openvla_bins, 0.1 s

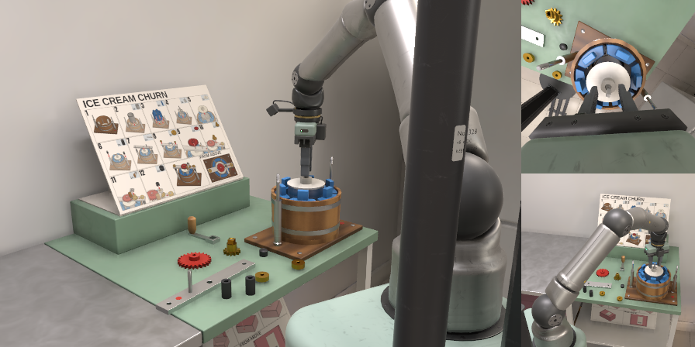R 113 -12 1267, 0 96 27, 20 -27 94, 38. Base. Camera 512, -1 -96 -27

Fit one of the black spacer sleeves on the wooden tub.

124 118 118 128 128 128 88 128 128 128
